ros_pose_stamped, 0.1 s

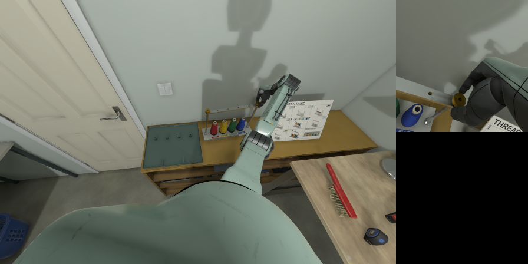R 869 -64 282, 2 3 -100, 94 35 3, 19, tips 20 31 149, 21 83 150, 8 54 84, -13 51 74. Base. Head 24 54. Camera 97 30 865, 54 24 -81, 41 -91 0
pose: {position: {x: 0.8694, y: -0.0637, z: 0.2820}, orientation: {x: 0.570, y: 0.821, z: 0.017, w: 0.002}}
gripper: {position: 0.0186}
thumb: {thumb_x: 0.0203, thumb_y: 0.0306, thumb_z: 0.1490}
index: {index_x: 0.0213, index_y: 0.0830, index_z: 0.1501}
middle: {middle_x: 0.0080, middle_y: 0.0536, middle_z: 0.0835}
ring: {ring_x: -0.0133, ring_y: 0.0510, ring_z: 0.0742}
base: {forward: 0.0000, left: 0.0000, turn_left: 0.000}
head: {pan: 0.420, tilt: 0.937}

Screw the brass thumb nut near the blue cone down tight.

pose: {position: {x: 0.8695, y: -0.0636, z: 0.2819}, orientation: {x: 0.571, y: 0.821, z: 0.016, w: 0.002}}
gripper: {position: 0.0145}
thumb: {thumb_x: 0.0044, thumb_y: 0.0352, thumb_z: 0.1490}
index: {index_x: 0.0367, index_y: 0.0784, index_z: 0.1502}
middle: {middle_x: 0.0080, middle_y: 0.0535, middle_z: 0.0828}
ring: {ring_x: -0.0133, ring_y: 0.0510, ring_z: 0.0734}
